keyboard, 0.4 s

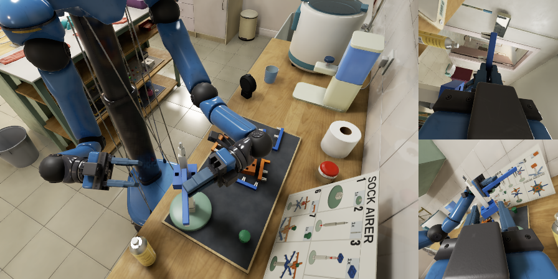R -197 516 321, 99 -5 -11, -8 42 -91, 45. L -50 503 271, -82 5 -57, -2 -100 -6, 13. Base. Camera 1832, 0 76 65, 100 0 0

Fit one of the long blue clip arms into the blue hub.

L> a6 f16 w4 k2 e2 j1 x13
